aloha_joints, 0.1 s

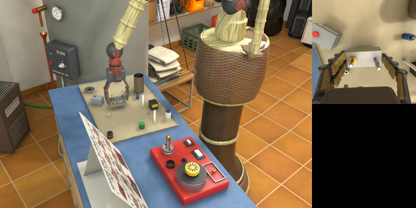R joints -10 46 32 74 0 28 91, 651 108 59, 0 0 -100, -99 -16 0, 89. Torso joints 448. Base. Camera 685 1513 997, -14 -81 -57, -99 15 2
[-0.172, 0.796, 0.553, 1.293, 0.001, 0.492, 1.581, 0.68, 0.448, 0.000, 0.000, 0.000]

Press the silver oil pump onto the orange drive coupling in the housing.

[-0.226, 0.713, 0.563, 1.360, 0.000, 0.500, 1.565, 0.59, 0.448, 0.000, 0.000, 0.000]
